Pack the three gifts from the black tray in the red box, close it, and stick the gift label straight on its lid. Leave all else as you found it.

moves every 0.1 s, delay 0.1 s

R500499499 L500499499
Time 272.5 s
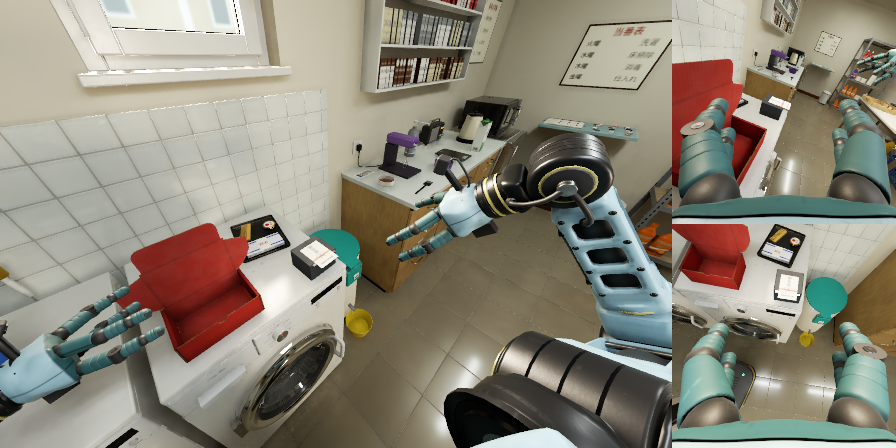C538 R536563332449573545560492580112t519434631i519566631m481566631r481434631e607579278 L414582299556507582580471448112t519566631i519434631m481434631r481566631e404607186

B501499503
B503496512
L500500499 B507491524
B511486536
R501501501 B515482547
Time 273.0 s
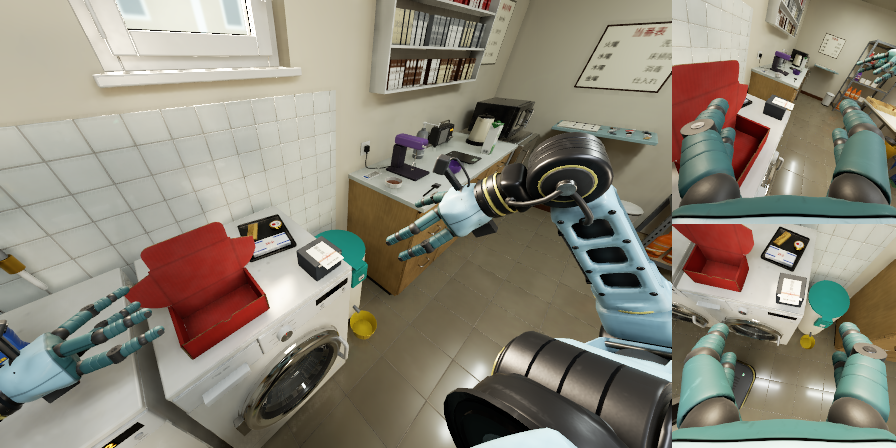C537 R536563332450573546560491580112t519434631i519566631m481566631r481434631e607579277 L414582299556507582580471448112t519566631i519434631m481434631r481566631e404607187

B518479557
B521477566
B523475572
B525473577
B526472580
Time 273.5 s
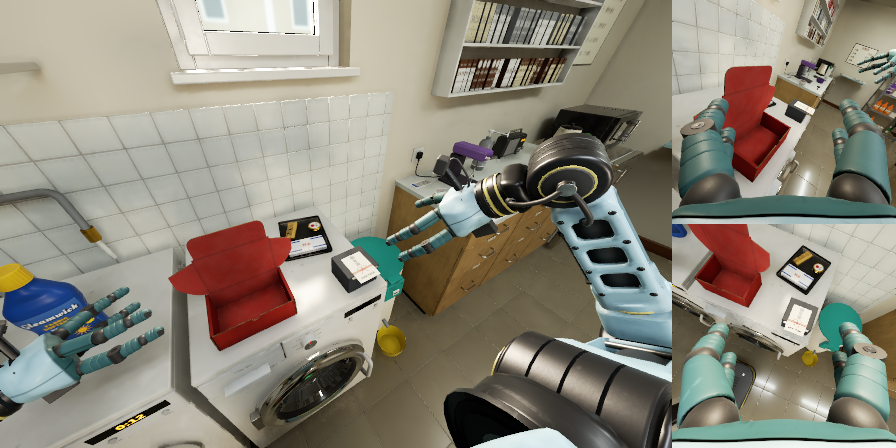C538 R536563332449573545560492580112t519434631i519566631m481566631r481434631e607579273 L414582299556507582580471448112t519566631i519434631m481434631r481566631e403607187

B526471581
B525472579
B524473577
B523475572
B521476565
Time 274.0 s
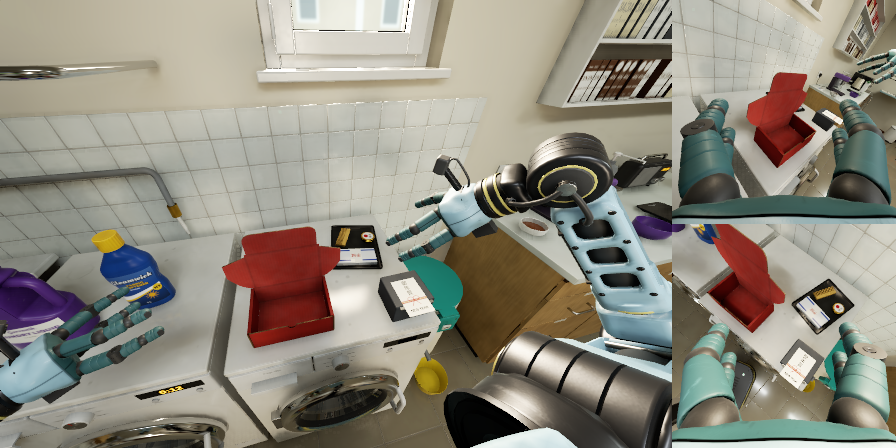C538 R536563332449573545560492580112t519434631i519566631m481566631r481434631e607579273 L414582299556507582580471448112t519566631i519434631m481434631r481566631e402607187

B518479557
B514483547
B511487536
B507491524
B504496513
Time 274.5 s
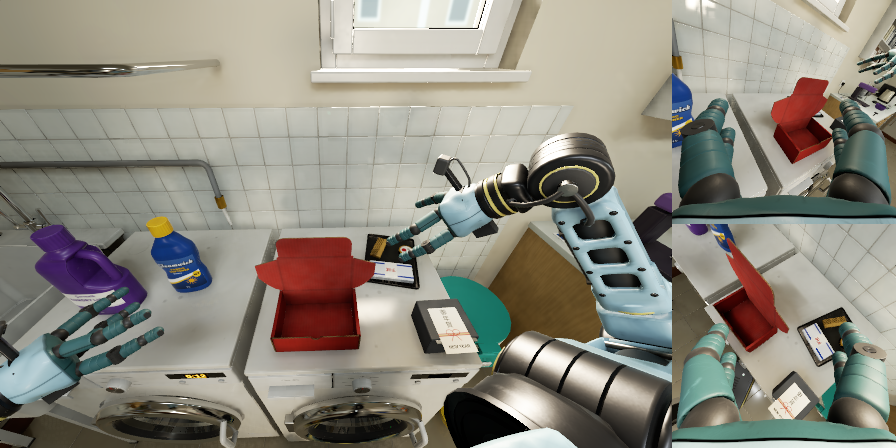C538 R536563331449573545560492580112t519434631i519566631m481566631r481434631e607579276 L414582298556507582580471448112t519566631i519434631m481434631r481566631e404607185

R500499498
hold
hold
hold
hold
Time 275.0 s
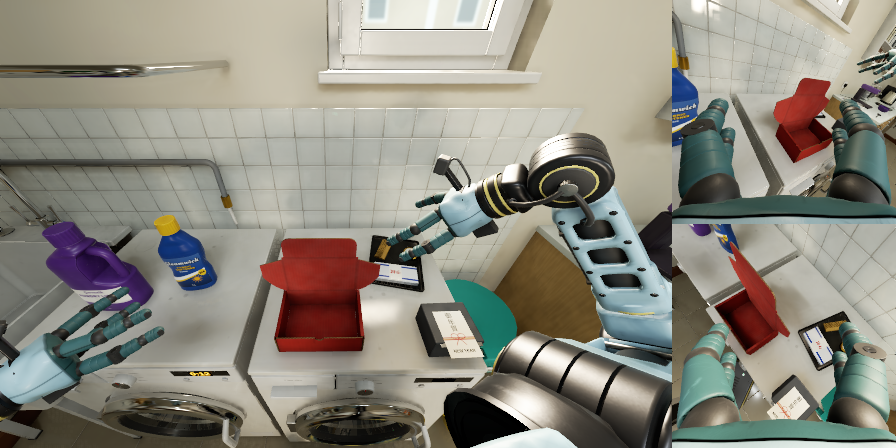C538 R536563332449573545560492580112t519434631i519566631m481566631r481434631e607579278 L414582299556507582580471448112t519566631i519434631m481434631r481566631e404607186

R499502502496500505500t500508500i500492500m500492500r500508500 L501501500499499494500t500492500i500509500m500509500r500491500
R497504504491500510500t500512500i500488500m500488500r500512500 L501502499497499487500t500488500i500512500m500512500r500488500
R494507508484500518500t500511500 L501504499494498478500t500488500i500512500m500512500r500488500
R491509513479501525500t500503501i500496501m500496501r500504501 L500504500492497469500t500489500i500511500m500511500r500489500
R489510519473503533500t500515501i500477501m500477501r500523501 L499505501490496460500t500489500i500511500m500511500r500489500
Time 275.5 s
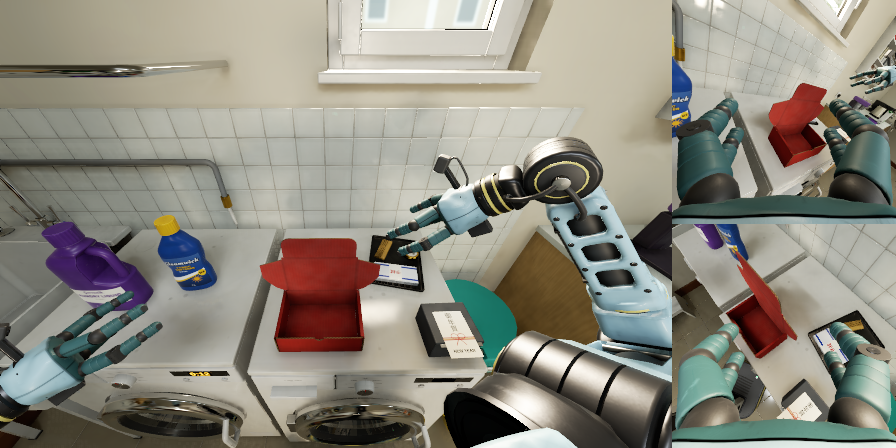C538 R534565334440571537560508580093t519446631i519555631m481555631r481445631e606580277 L414583299556502583575456450093t519554631i519445631m481445631r481555631e406608186

R488511524469506539500t500503500i500495501m500495501r500505501 L497506501488496453500t500489500i500511500m500511500r500489500
R488511529466509543500t500517500i500474500m500474500r500526500e492519492 L494506500487496448500t500489500i500511500m500511500r500489500
R488510533464512545500t500498499i500503499m500503499r500497499e491520492 L491506499486496446500t500489500i500511500m500511500r500489500
R490509536463515545500t500495499i500508498m500508498r500492498 L489506498486496444500t500489500i500511500m500511500r500489500
R492508539463518545500 L487505498486496444500t500488500i500511500m500511500r500489500
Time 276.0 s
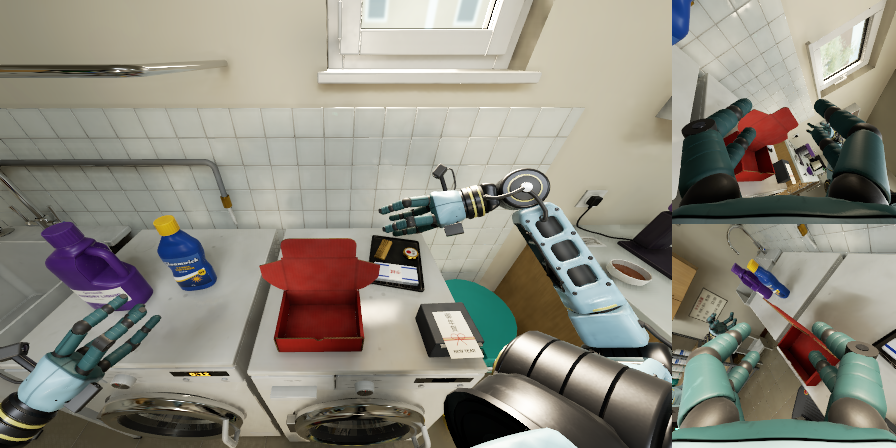C538 R528568344410541518543571556067t519456632i519539633m481539633r481461633e603586275 L412585300545482587530411466061t519537631i519460631m481460631r481540631e414612183

R495508541462520544500 L485505498487497443500t500488500i500512500m500512500r500488500
R497507543462521543500 L483505498487497444500t500488500i500512500m500512500r500488500
R500507543461521542500 L482505498488498443500t500494500i500511500m500511500r500489500
R503507543461521541500 L482505498489498443500t500496500i500506500m500506500r500494500
R506507543460521541500 L482505498490499443500t500496499i500505499m500505499r500495499
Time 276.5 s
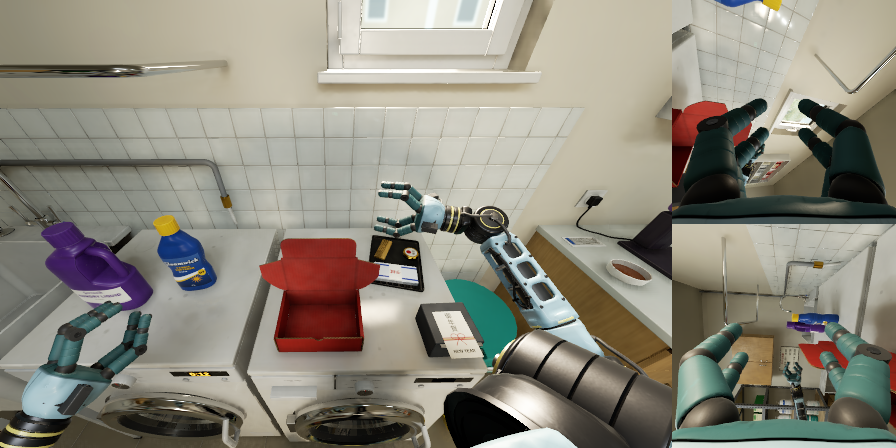C538 R527570362406496534497600501086t519449631i519551631m481551631r481449631e597596273 L405587300522472594456412484030t519522631i519476632m481476632r481524632e420613178

R508507542460521541500 L482506498490499443500t500490497i500513496m500513496r500487496
R510507540460520542500 L482507498490499443500t500499500i500502500m500502500r500498500
R511507537460519542500 L483508498491498443500
R513508533461518543500 L484509498491498442500t500505501
R513509530461518543500 L486510499492498442500
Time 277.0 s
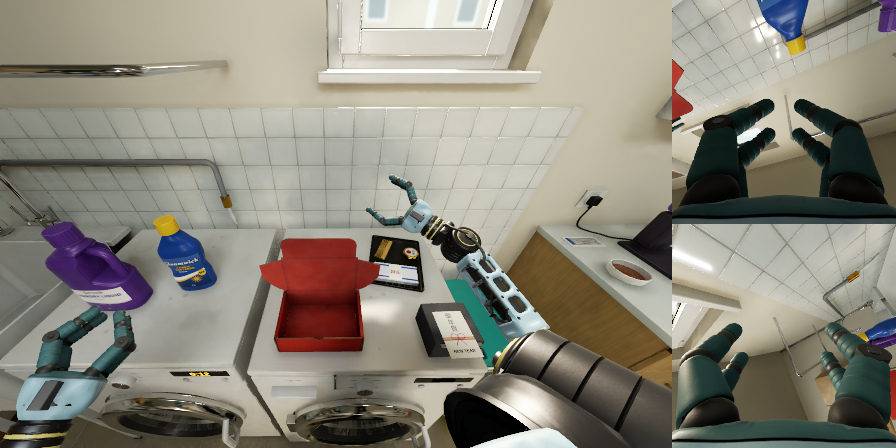C538 R531573380429476566439568460086t519449631i519551631m481551631r481449631e591602272 L397590299498478597405469491021t519519631i519481631m481481631r481519631e416609172

R514511527462517543500 L488512499492497442500t500501500
R513513524462517543500 L489513499492496443500i500499500m500499500r500501500
R512517520462516544500e513480515 L491515498491495443500
R511521517461517544500e509483517 L493516498491494443500
R509526513460517543500 L495517497490493444500
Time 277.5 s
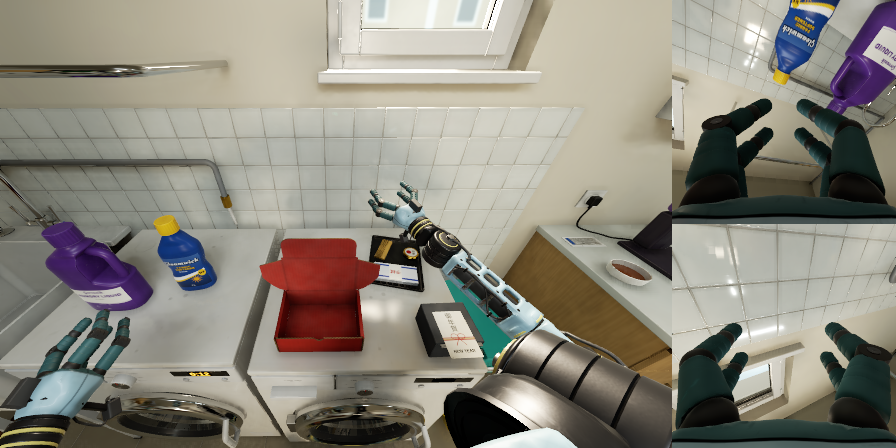C538 R537579392461485591409496460086t519449631i519551631m481551631r481449631e596597275 L392595299482498598413547486025t519521631i519480631m481480631r481520631e408603169

R508531509460517542500 L496518496490492444500
R505537504459518541500 L498520495489490444500
R504542501458519539500 L499521493488487445500
R504547496456520536500 L501521491487485446500
R504550492454521533500 L501521489485483447500
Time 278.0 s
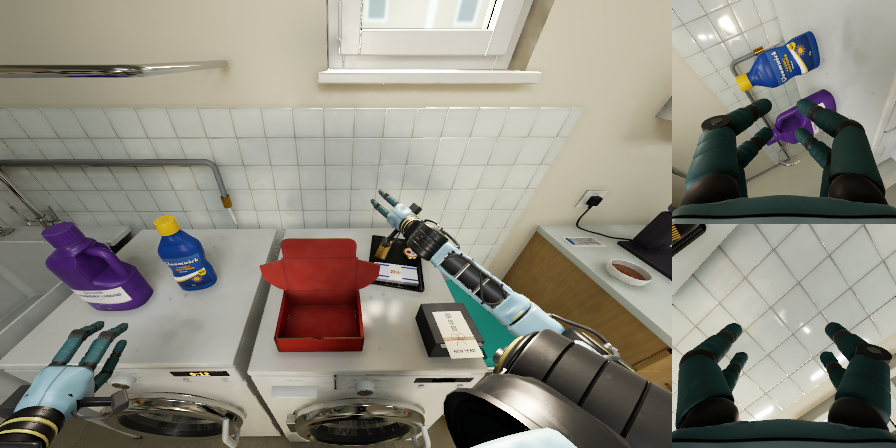C538 R540594395483524596426432504086t519448631i519551631m481551631r481449631e595595282 L390604298479529593475591467025t519521631i519479631m481479631r481521631e403600170

R505552486453522530500 L502520487484482447500
R506552482451523528500 L503519485483480448500
R508549478450524525500 L503516483481478450500
R511544475449524523500 L503514481479477452500
R513535474450524522500 L503510480478476454500
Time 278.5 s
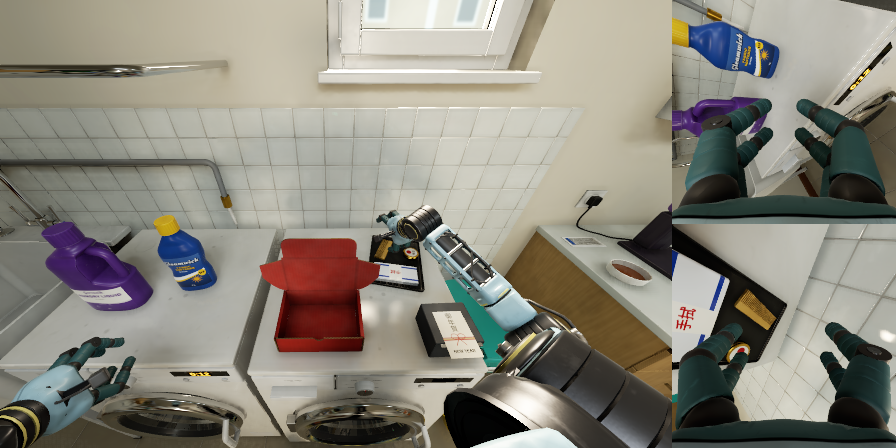C538 R543616389490575566469435569086t519448631i519551631m481551631r481449631e589596290 L391613292489562578550571451025t519521631i519479631m481479631r481521631e404603176

R515526474452523521500 L504506479478476456500
R515515477458521520500 L504501480479478461500
R514506481464519518500 L504498482481481466500
R511500486473515515500 L503496486485486474500
R508497491480512512500 L502496489488490481500
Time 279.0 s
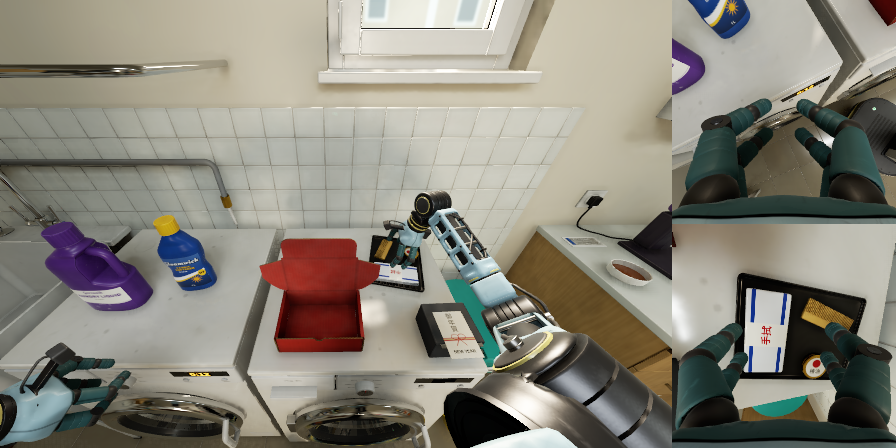C538 R549626379477596516508485599086t519448631i519551631m481551631r481449631e582595298 L393615284510582556591516461025t519521631i519479631m481479631r481521631e402605186

R505497495488507507500 L501497493493494489500
hold
hold
hold
hold
L500500499500500500500
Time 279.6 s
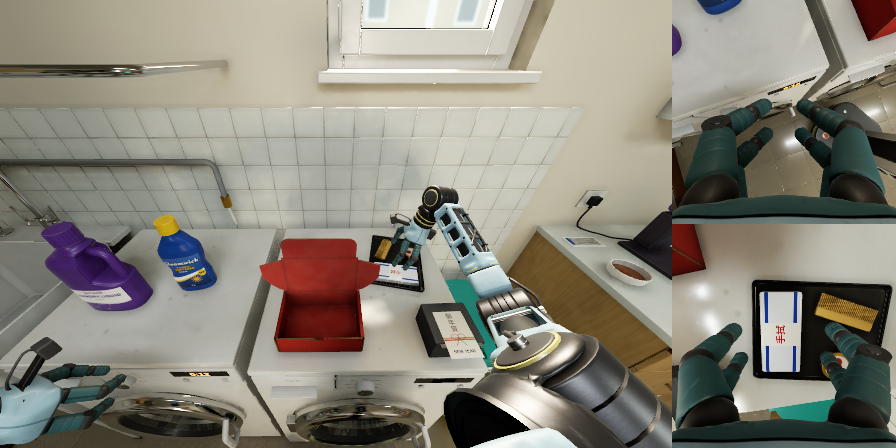C538 R550625377470595505517500599086t519448631i519551631m481551631r481449631e579594302 L394614282517585550594500467025t519521631i519479631m481479631r481521631e401605189

hold
R501499498 L500500498
hold
hold
L500499498
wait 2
R496510499
R492521499
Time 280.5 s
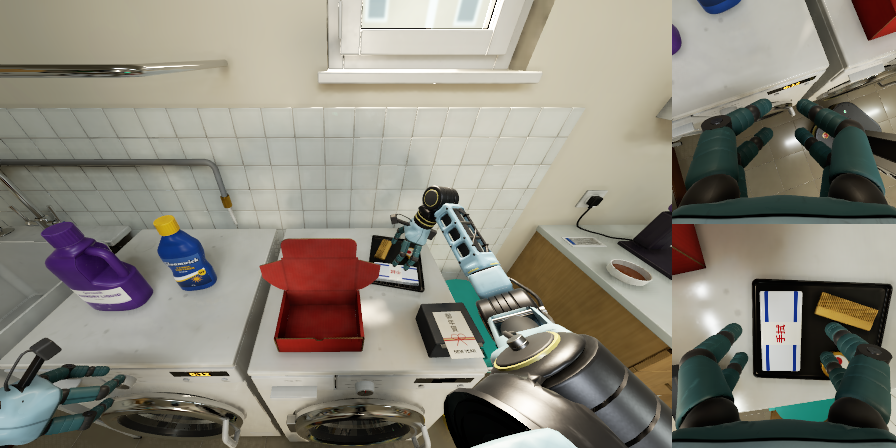C538 R550625377470595505517500599086t519448631i519551631m481551631r481449631e580594302 L394614282517585550594500467025t519521631i519479631m481479631r481521631e401605189

R489531499500501500500
R489534500
R491531499
R495527499
R497522499
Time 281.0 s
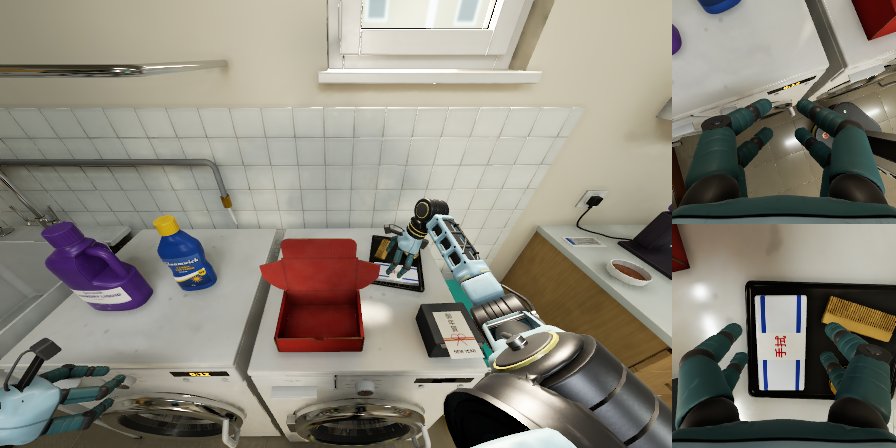C538 R547636377470595505517501598086t519448631i519551631m481551631r481449631e577597300 L394614282517585550594500467025t519521631i519479631m481479631r481521631e401605189

R499520499
R499515499
R500510499501500500500t500504500i500496500m500496500r500504500
R500505499i500494501m500494501r500506501
R500503498t500509501i500486501m500486501r500514501
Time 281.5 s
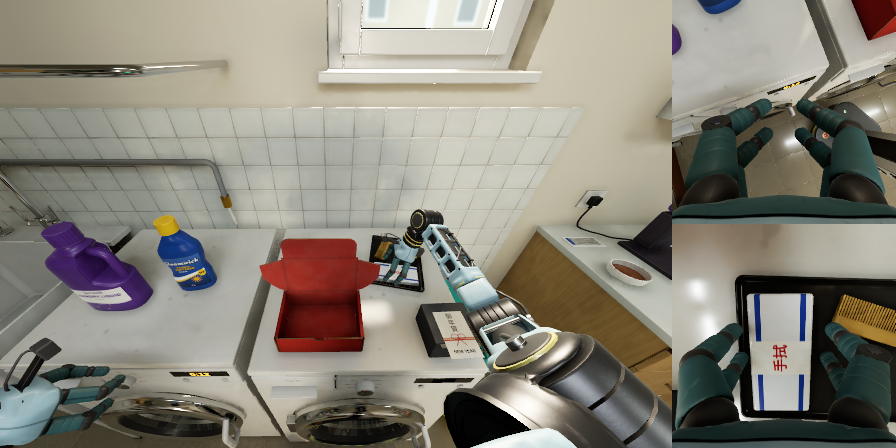C538 R546644377470595505517500598086t519449631i519551631m481551631r481449631e576599299 L394614282517585550594500467025t519521631i519479631m481479631r481521631e401605189

R500504499t500514500i500478499m500478499r500524500
R500503499t500514499i500479498m500479498r500523498
Rt500495499i500508499m500506499r500497499
Ri500516499m500508499r500496499
Ri500519499m500509499r500495499
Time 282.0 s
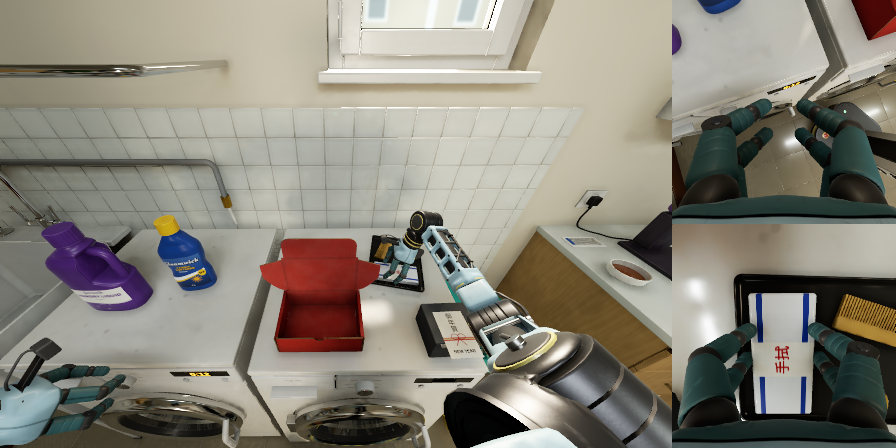C538 R546645377470595505517500598054t519463631i519533631m481542632r481456631e576599299 L394614282517585550594500467025t519521631i519479631m481479631r481521631e401605189

Rt500501500i500503500m500502500r500499500
Rt500507500i500489500m500492500r500508500
Rt500505500i500495500m500495500r500506500
Rt500505500i500495500m500495500r500506500
Ri500497500m500496500r500504500
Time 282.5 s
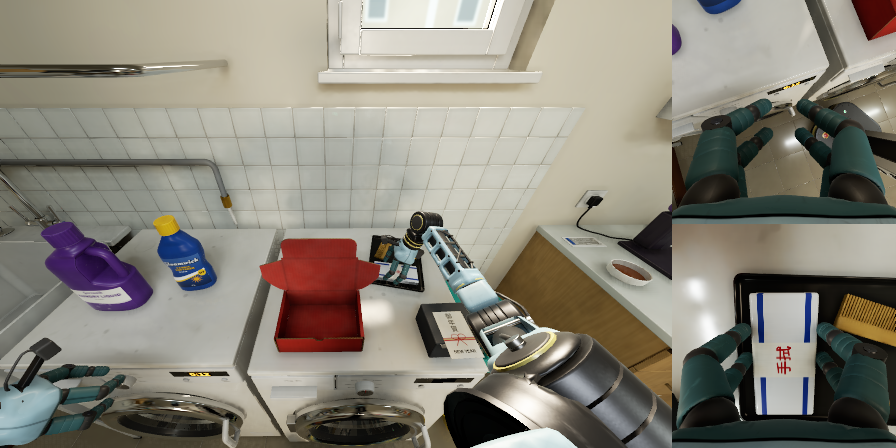C538 R546645377470595506517500598066t519459631i519541631m481544631r481456631e576600299 L394614282517585550594500467025t519521631i519479631m481479631r481521631e401605189

Rt500508500i500488500m500487500r500513500
Rt500512499i500480498m500479499r500521499
Rt500512498i500480497m500477498r500523498
Ri500486498m500480498r500521498
Rt500503500i500492499m500486499r500515499
Rt500500501i500496499m500491499r500510499
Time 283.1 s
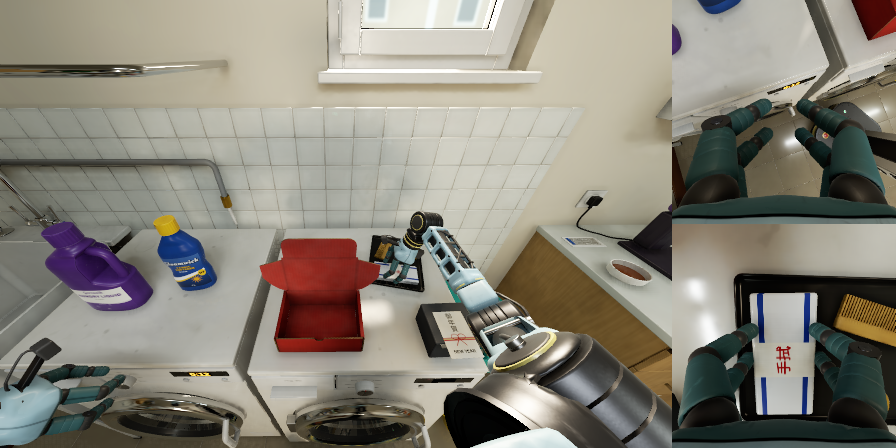C538 R546645377469595506517500598052t519466631i519534631m481542631r481458631e576600299 L394614282517585550594500467025t519521631i519479631m481479631r481521631e401605189

Rt500498501i500499500m500494500r500508500
Rt500497500i500501500m500496500r500506500
Rt500496500i500503500m500497500r500505500
Rt500496500i500504500m500498500r500504500
Ri500503500m500497500
Rt500501500i500497500m500491500r500509500
R500493499t500507499i500489499m500484499r500517499
R500482499t500511499i500484498m500478498r500522498
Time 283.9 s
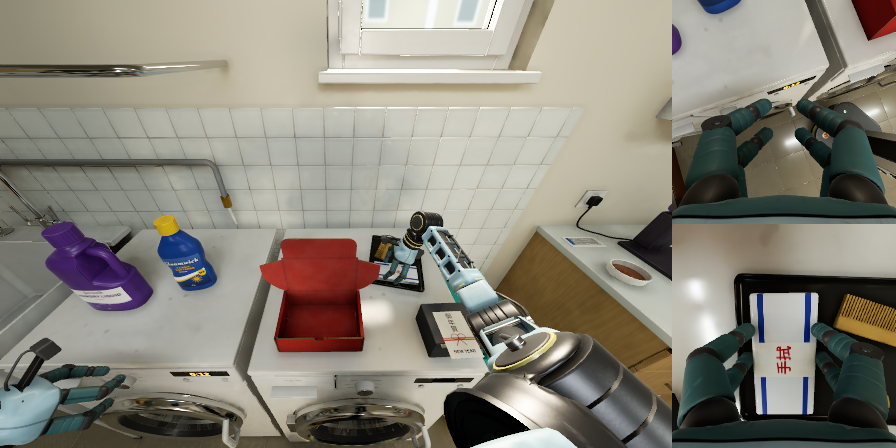C538 R546645377469595506517500598057t519463631i519536631m481544631r481457631e576600299 L394614282517585550594500467025t519521631i519479631m481479631r481521631e401605189

R502468495t500509499m500479498
R505455489500499500500t500503500i500492499m500486499r500516499
R511451475500497500500t500501500i500496500m500491500r500511500e522492491
R516454459500495500500t500499500i500499500m500494500r500508500e537489478
R518463443500493500500t500497500i500501500m500496500r500506500e548486465
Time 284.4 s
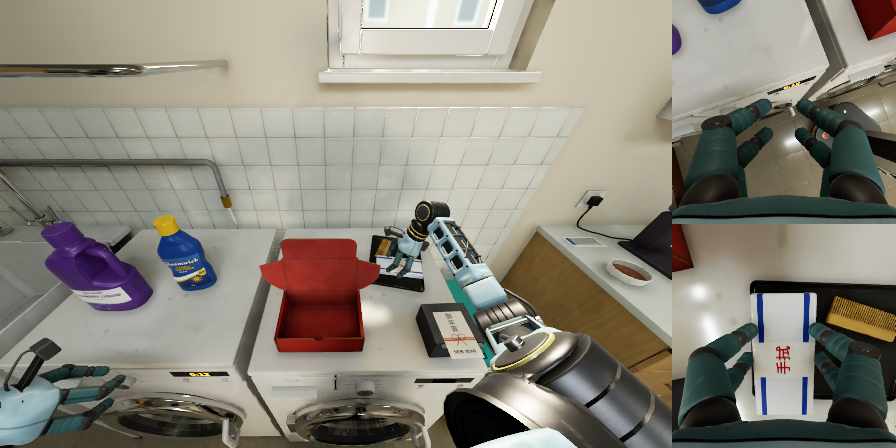C538 R547633374469595506517499599052t519466631i519533631m481542631r481457631e579598298 L394614281517585550594500467025t519521631i519479631m481479631r481521631e401605189

R515472432499492500500t500496500i500503500m500497500r500505500e551483455
R507480427499491500500t500497500i500504500m500494500r500506500e545484451
R496487425499490500500t500499500m500493499r500507499e535487451
R481492428498490500500m500491499r500508499e524491457
R466496433498491500500m500490499r500509499e513496468
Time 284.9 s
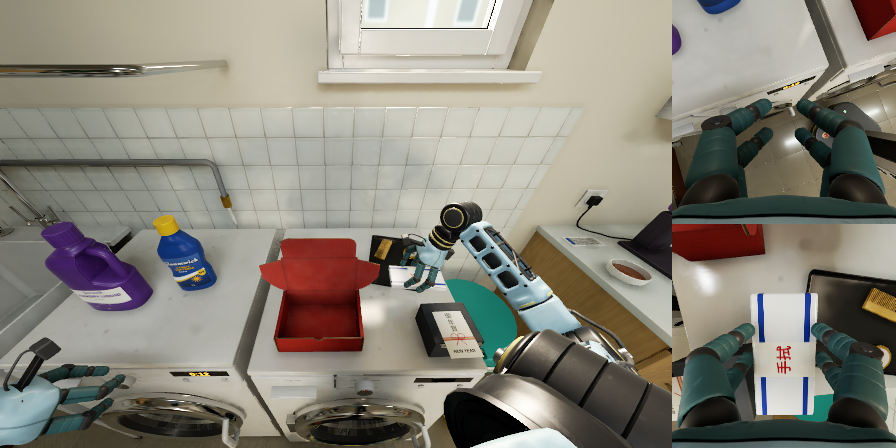C538 R551621349469595504507498600058t519462631i519537631m481543631r481457631e597593280 L394614282517585550594500467025t519521631i519479631m481479631r481521631e401605189

R452498443498492501500m500489500r500510500e505499485
R440500454499493501500m500488500r500512500
R432501465499494501500r500513500
R427501475499495501500m500487499
R425501484m500486499r500514499e480494554
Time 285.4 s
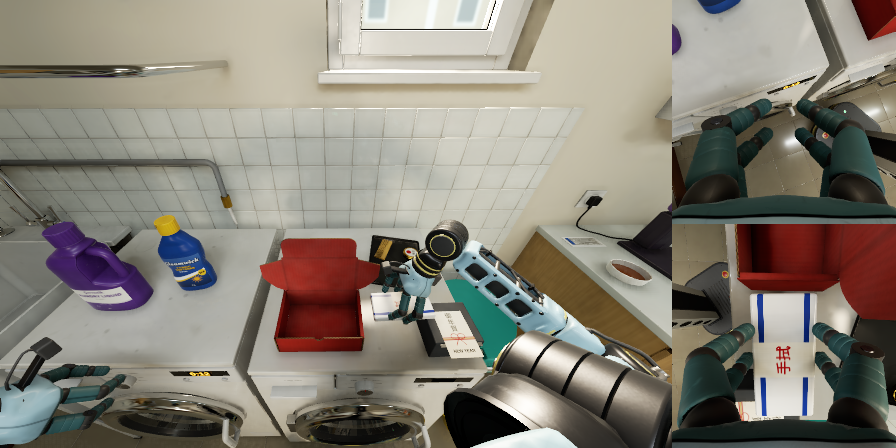C538 R532621328470595500496499600059t519462631i519537631m481543631r481457631e600592276 L394614282517585550594500467025t519521631i519479631m481479631r481521631e401605190

R425500492499499501500m500485499r500515499e465503557
R425500498499502501500m500484499r500516499e449516552
R425499504500503501500m500483499r500517499e436525544
R428498506500504502500m500482499r500518499e433525535
R437497507501504501500m500481498r500519498
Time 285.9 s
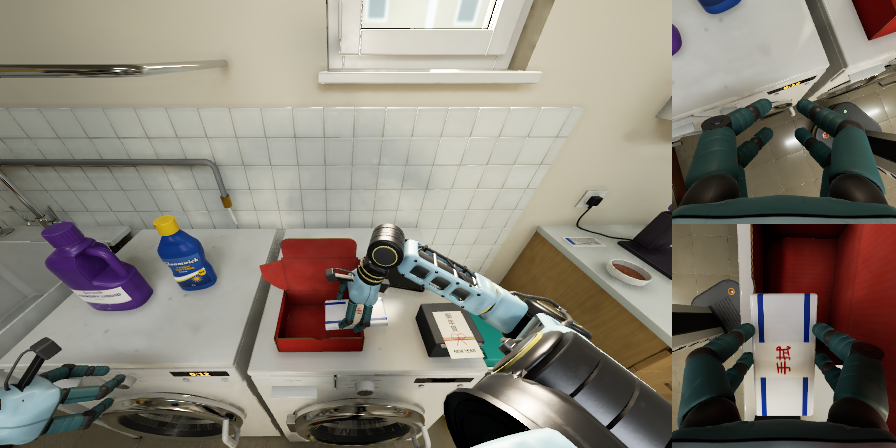C538 R503622324470595498496501600059t519462631i519537631m481542631r481457631e585594296 L394614282517585550594500467025t519521631i519479631m481479631r481521631e401605189

R454497505501503501500m500480498r500520498
R474498503r500521498
Rm500479498r500522498
Rm500478498
Rm500477497r500523497
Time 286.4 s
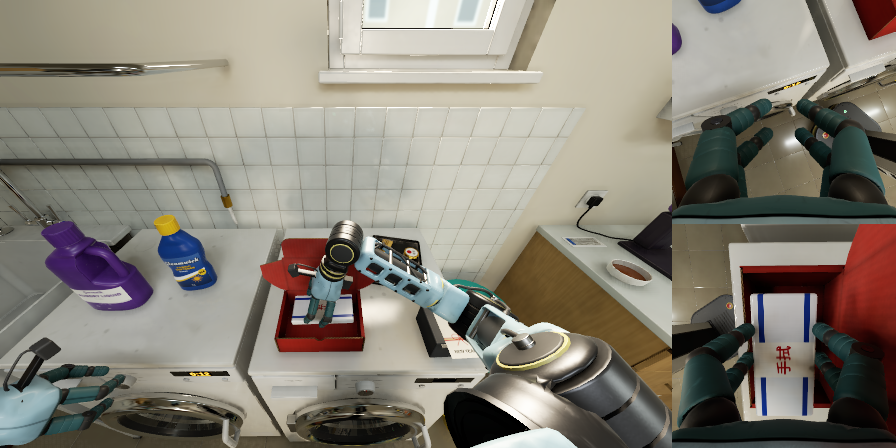C538 R485621327470595500499500600059t519462631i519537631m481542631r481458631e569599304 L394614281517585550594500467025t519521631i519479631m481479631r481521631e401605189

Rm500476497r500524497
R500502500m500475497
R500513503r500525496
R501526506m500474497r500526496
R502537508m500473496r500527496
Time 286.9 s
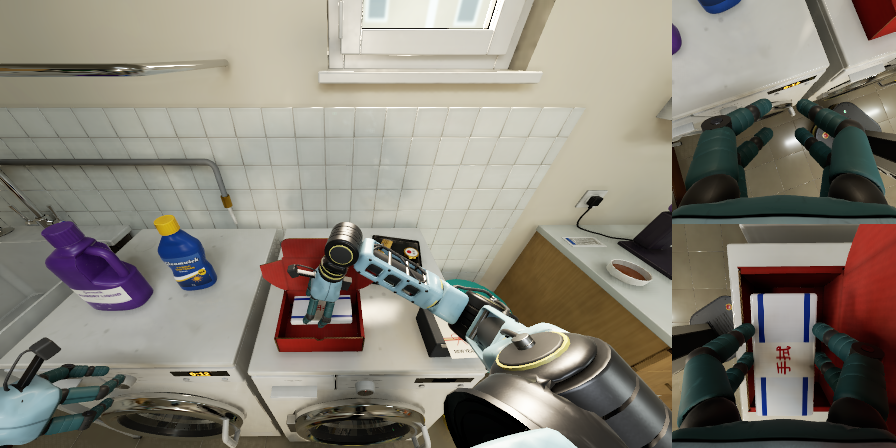C538 R485623327469595500499500600059t519462631i519537631m481542631r481458631e569599304 L394614282518585550594500467025t519521631i519479631m481479631r481521631e401605189

R502542507m500472496r500528496
R501543504
R501540502m500471495r500529495
R501533500m500470495r500530495
R501525499
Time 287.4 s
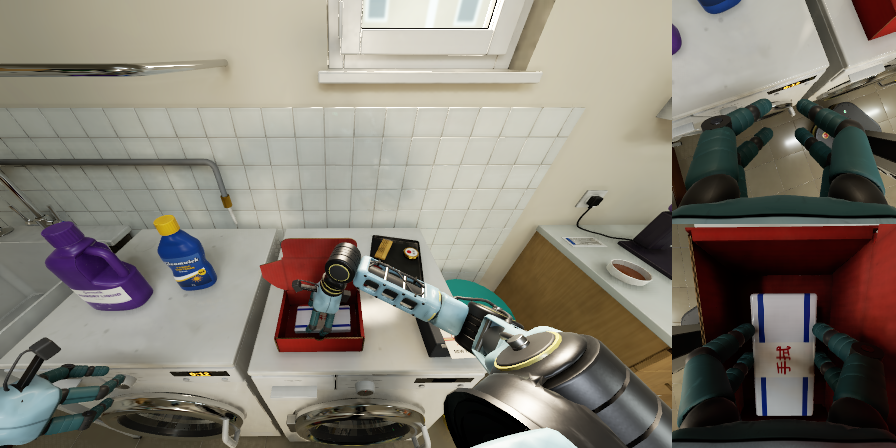C538 R485640330469595500499500600059t519462631i519537631m481542631r481458631e570602299 L394614282518585550594500467025t519521631i519479631m481479631r481521631e401605189

R501514499m500469494r500531494
Rt500493500i500507500m500475497r500525497
Rt500486500i500514500m500483500r500517500
Ri500516500m500484501r500515501
Rt500492500i500511500m500486501r500514501
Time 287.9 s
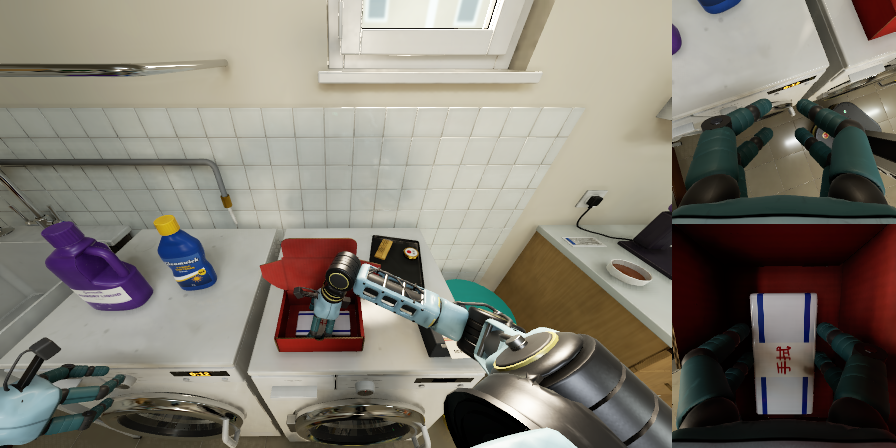C538 R485645330469595500499500600076t519453631i519545631m481542631r481458631e571603298 L394614282518585550594500467025t519521631i519479631m481479631r481521631e401605189

Ri500504500m500488501r500512501
Rm500489500r500511500
R500501499m500491500r500509500
Rm500492500r500507500
Rm500494500r500505500
Rm500496500r500504500
Rm500497500r500502500
Rm500498500r500501500
Rm500500499r500499500
R500493499m500501500r500498500
R501481499m500502499r500497499
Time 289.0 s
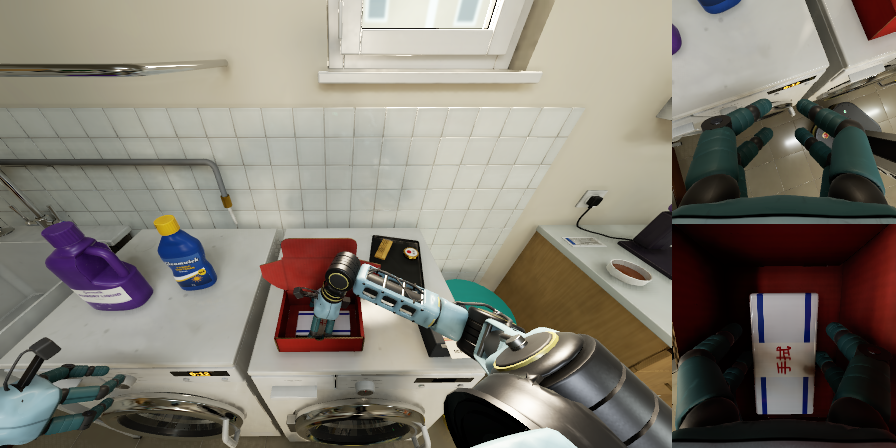C538 R485645330469595500499500600087t519449631i519552631m481545632r481456632e571603298 L394614282518585550594500467025t519521631i519479631m481479631r481521631e401605189

R501469500t500505500i500496500
R503461499499501500500m500502499r500497499
R511457496497505499500t500505500i500496500
R524454491494512498500t500505500i500496500
R540459487491519497500i500496500m500501500
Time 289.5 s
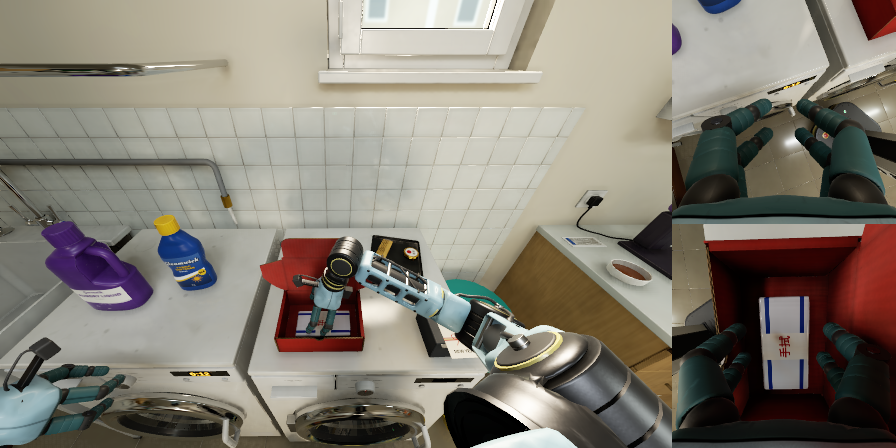C538 R487632329469595499502501600079t519453631i519549631m481547631r481452631e571601300 L394614282518585550594500467025t519521631i519479631m481479631r481521631e401605189

R553468484489525496500i500496500
R563480485488528495500t500502500i500498500m500497500r500503500e553472485
R568489488489530495500t500506500i500491500m500489500r500510500e560465477
R571495495491532496500t500501500i500498500m500496500r500505500e558466467
R572499504494532497500t500503500i500494500m500494500r500505500e546481455
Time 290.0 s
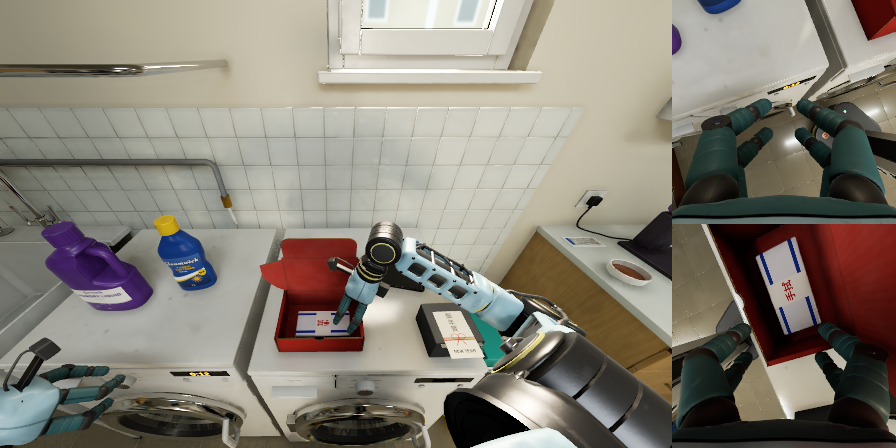C538 R509621324473596496537514592067t519459631i519542631m481542631r481456631e587593296 L394614282518585550594500467025t519521631i519479631m481479631r481521631e401605189

R571502517498532498500t500497500i500502500m500502500r500499500
R570505529502530498500
R566507540506529498500
R561507549508527498500
R555506556510526497500
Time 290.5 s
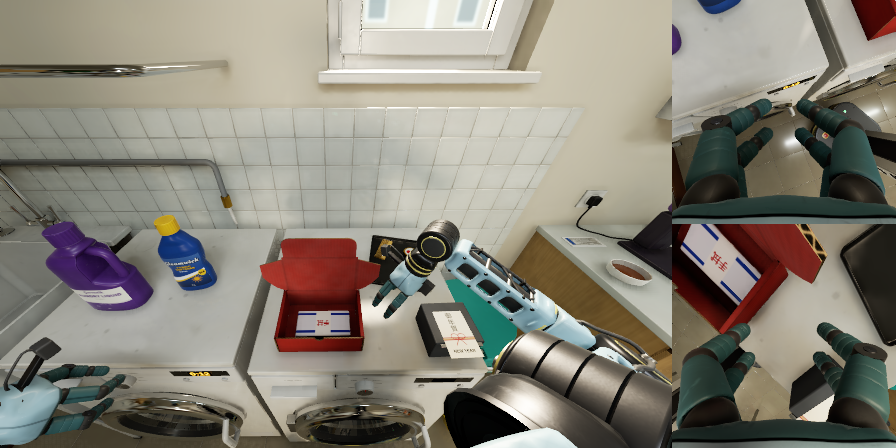C538 R536623334474596507572514568069t519457631i519543631m481542631r481457631e600591277 L394614282518585550594500467025t519521631i519479631m481479631r481521631e401605190

R549505561511526497500
R545504564512525497500
R541503566512524498500
R538502568511523498500
R535502570510523498500
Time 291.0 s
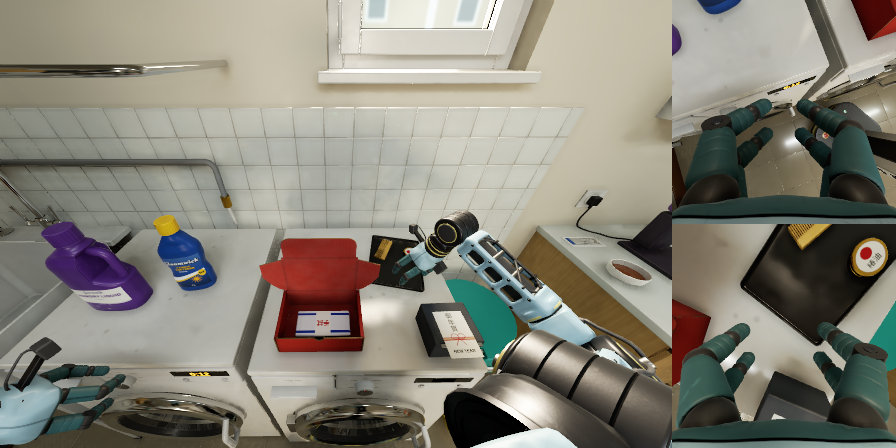C538 R555624360482594528591505541070t519457631i519543631m481543631r481457631e599592278 L394614282517585550594500467025t519521631i519479631m481479631r481521631e401605189

R533501571508522498500
R531500572507522498500
R528499567506520499500
R524499558505517499500
R518499542504512499500
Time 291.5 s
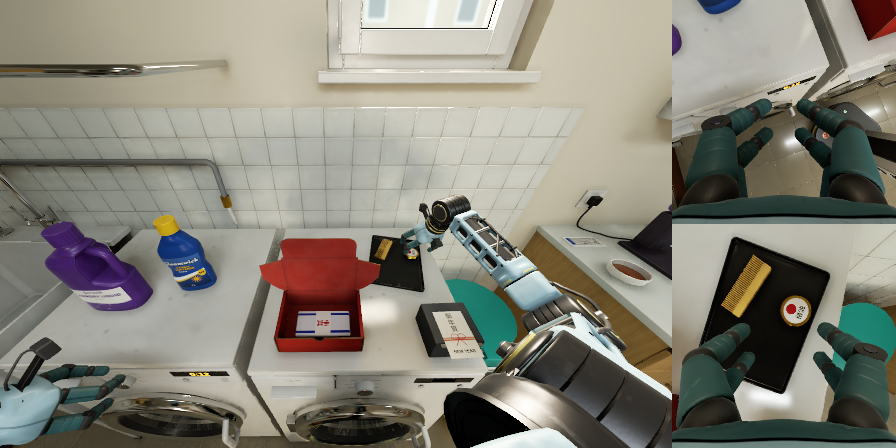C538 R567625388494592539599501513070t519457631i519543631m481543631r481457631e594587293 L394614282517585550594500467025t519521631i519479631m481479631r481521631e401605189

hold
R505499509
R502499502
hold
hold
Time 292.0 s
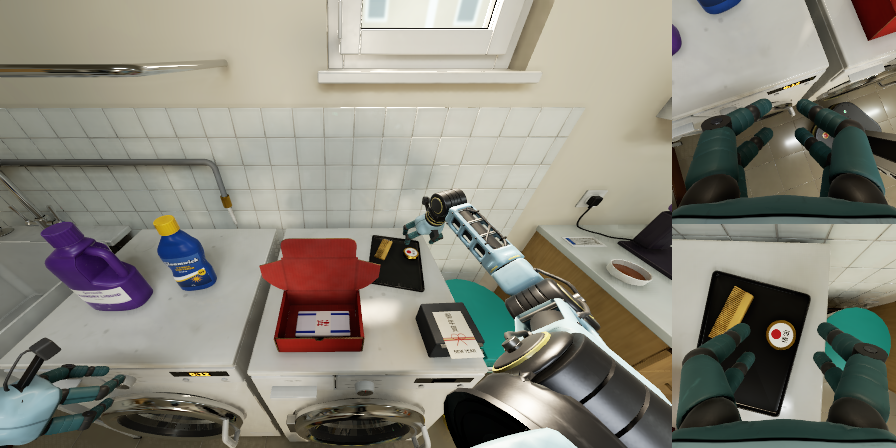C538 R571625397498591542600500505070t519457631i519543631m481543631r481457631e590585300 L394614282517585550594500467025t519521631i519479631m481479631r481521631e401605189

R499502501500494500500
R497504502500488500500
R496506503500482500500
R495507504500479500500
R495508504501477500500
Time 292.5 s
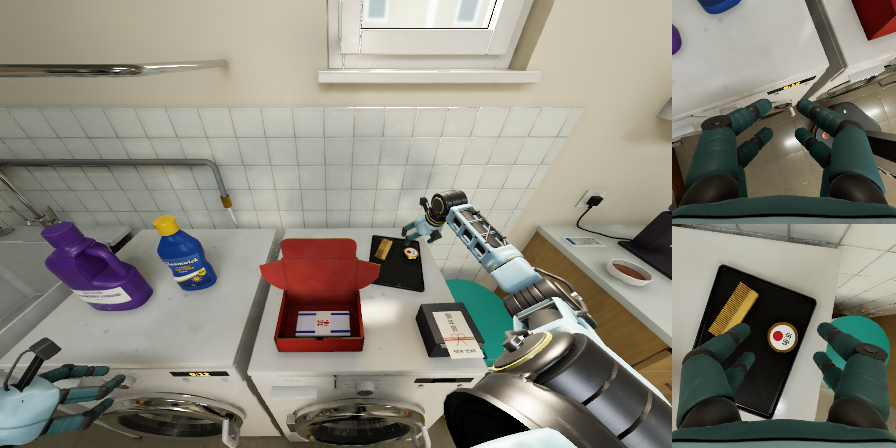C538 R570627398492591541598500518070t519457631i519543631m481543631r481457631e589585300 L394614282517585550594500467025t519521631i519479631m481479631r481521631e401605189

R495508505501476500500
R495509505501475500500
R494511505500475500500
R494515504500477500500
R495518503500479500500
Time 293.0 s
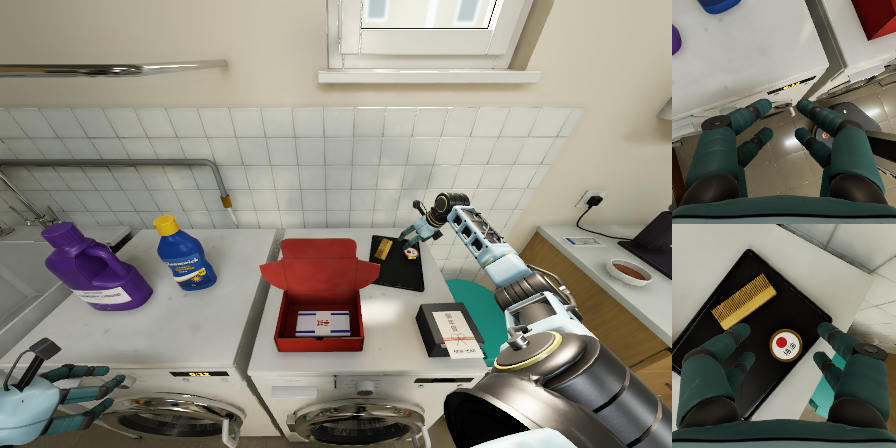C538 R568631400479591536586500550070t519457631i519543631m481543631r481457631e586585303 L394614282517585550594500467025t519521631i519479631m481479631r481521631e401605189

R497521502501485500500
R498523501501491500500
R499525499
R499524499
R500519498
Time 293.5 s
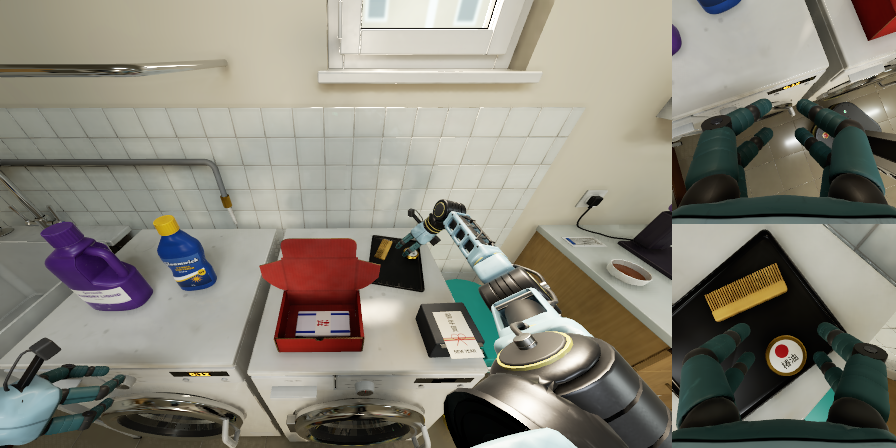C538 R567640401473590533577500564070t519457631i519543631m481543631r481457631e581586307 L394614281517585550594500467025t519521631i519479631m481479631r481521631e401605189

R500512499t500506500i500495500m500494500r500505500
R501505500t500512500i500489500m500488500r500512500
R503501501t500512500i500489500
R503499501t500501500i500497500m500498500r500503500
Rt500504499i500493499m500493499r500506499
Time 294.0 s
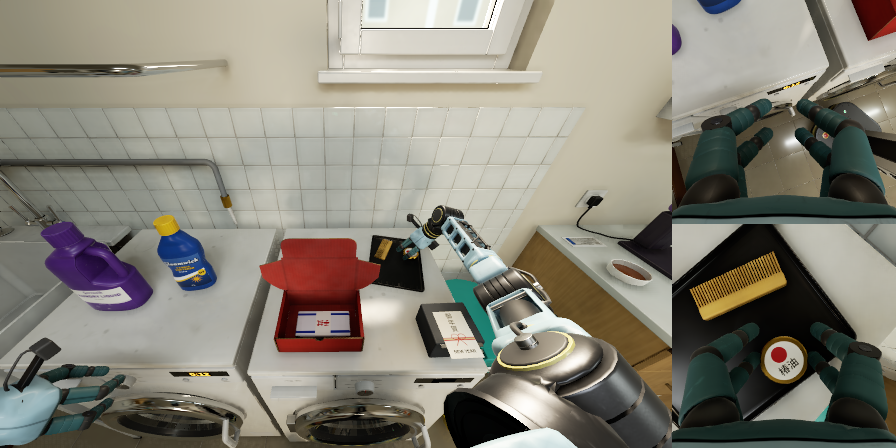C538 R567645402473590533577500564050t519468631i519534631m481534631r481466631e579587307 L394614281517585550594500467025t519521631i519479631m481479631r481521631e401605189

Rt500508498i500487497m500486497r500513497
R500499499t500514497i500480495m500478495r500521495
Rt500511498
Rt500506499i500490498
Rt500493502i500511503m500497500r500504500
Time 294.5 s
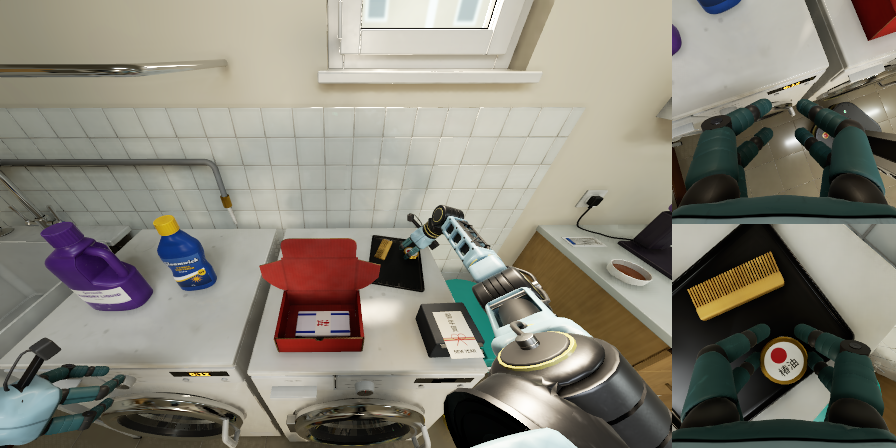C538 R567645402473590533577500564021t519479628i519517627m481532631r481468631e579587308 L394614281517585550594500467025t519521631i519479631m481479631r481521631e401605189

Rt500491503m500496501r500505501
Rm500495500
Rm500494500r500507500
R500499498t500499500m500493499r500508499
Rm500492499r500509499
Rm500491499
Rm500490499r500510499
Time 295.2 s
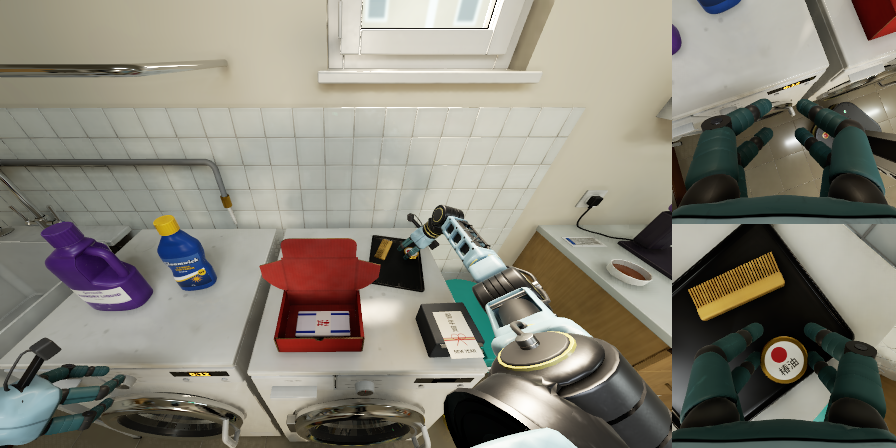C538 R567645402473590533577500564042t519471631i519529631m481533632r481467632e579587308 L394614281517585550594500467025t519521631i519479631m481479631r481521631e401605189

Rr500511498
Rm500489498
Rm500488498r500512498
R500492499r500512498
R500479498m500487498r500513498
R499465492500498500500m500486497r500514497
R496455480500494500500m500485497
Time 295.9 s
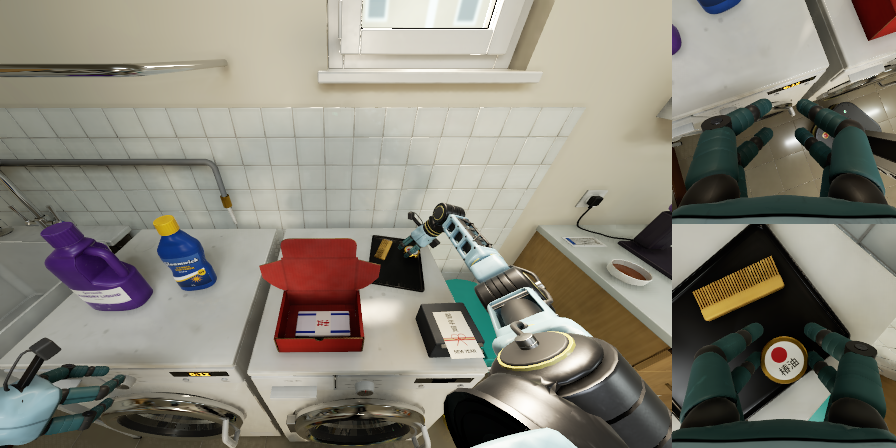C538 R567641402473590533577500564042t519471631i519529631m481533632r481468632e580587307 L394614281517585550594500467025t519521631i519479631m481479631r481521631e401605189

R492454463500490500500r500515497
R488459445500485500500m500484497
R483468432499481500500r500516497
R481475425499479501500m500483496r500516496
R479482422499478501500m500482496r500517496
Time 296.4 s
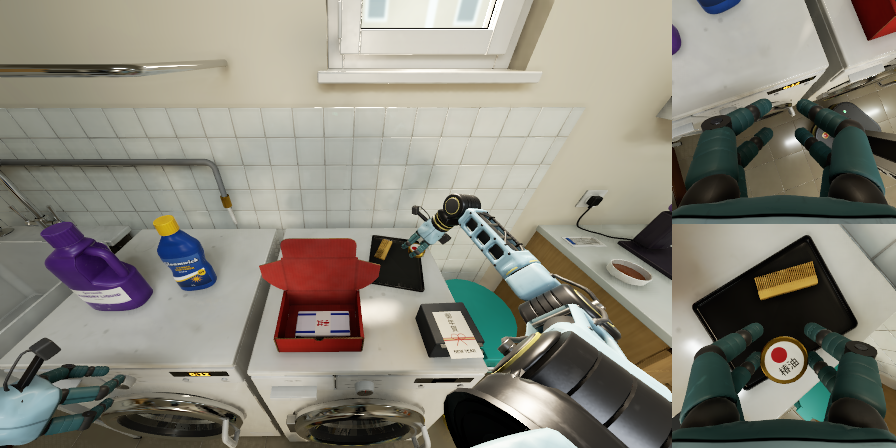C538 R562625382467590527563499578042t519471631i519529631m481533632r481468632e596585292 L394614282517585550594500467025t519521631i519479631m481479631r481521631e401605189

R479487420499479500500
R478490421499479500500m500481496r500518496
R475493422499479500500
R469496424499478500500m500480495r500519495
R462498427499477500500r500520495
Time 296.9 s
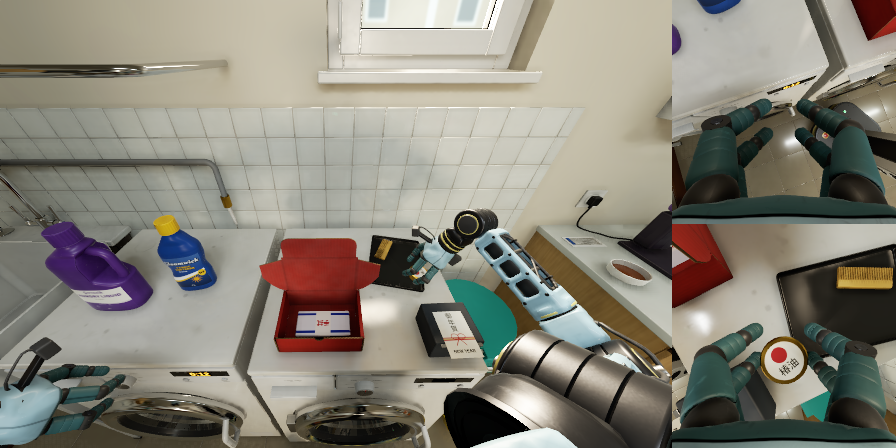C538 R554621353462591518541499591042t519471631i519529631m481532632r481468631e600591276 L394614282518585550594500467025t519521631i519479631m481479631r481521631e401605189

R453499434499475500500m500479495
R444500443498474501500m500478495r500521495
R435501454498476501500
R428501466499479501500m500477494r500522494
R423500477499484501500
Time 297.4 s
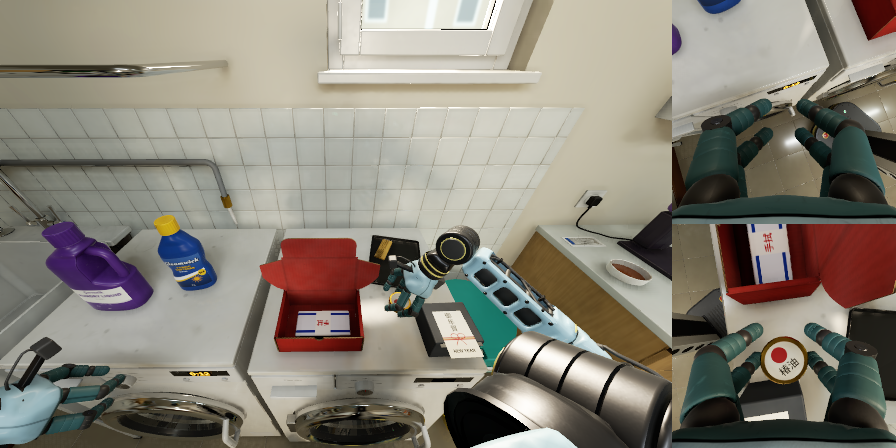C538 R532621330458591504509499600042t519471631i519529631m481532631r481468631e600594269 L394614282517585550594500467025t519521631i519479631m481479631r481521631e401605190

R421499488m500476493r500523494
R427498497
R437497503500500501500m500475493
R454497505500502501500m500475493r500524493
R472497503m500474493
